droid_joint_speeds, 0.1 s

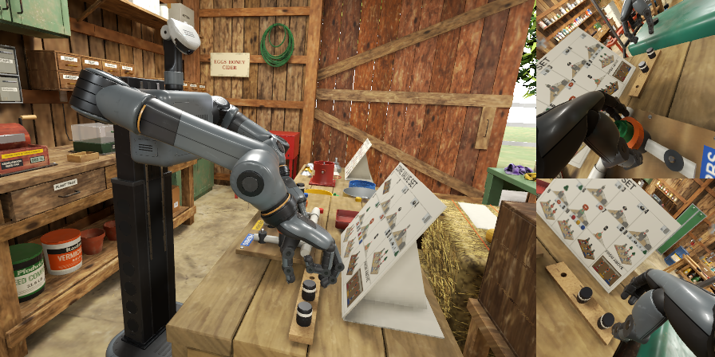R joints 78 80 -92 82 112 -35 -14, 668 -404 115, 0 0 -100, 91 40 0, 45, tips 16 16 124, 26 77 125, 6 77 125, -13 40 67. L joints 57 25 -69 105 30 -75 62, 528 -114 84, -1 1 -100, -90 44 1, 65, tips 17 -6 124, 27 -87 125, 6 -87 124, -13 -40 67. Torso joints 666. Base. Camera 784 -913 431, -36 90 -25, 92 38 4

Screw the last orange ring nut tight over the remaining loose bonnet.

[0.01, 0.02, -0.01, 0.04, -0.02, 0.01, 0.02, 0.54, 0.000, 0.000, 0.000, 0.000, 0.000, 0.000, 0.000, 0.000, 0.000, 0.000, 0.000, 0.000, 0.00, 0.01, 0.00, 0.02, -0.01, -0.01, 0.01, 0.54, 0.000, -0.016, 0.000, 0.000, 0.000, 0.000, 0.000, 0.009, -0.008, 0.000, 0.000, 0.000, 0.000, 0.000, 0.000, 0.00]
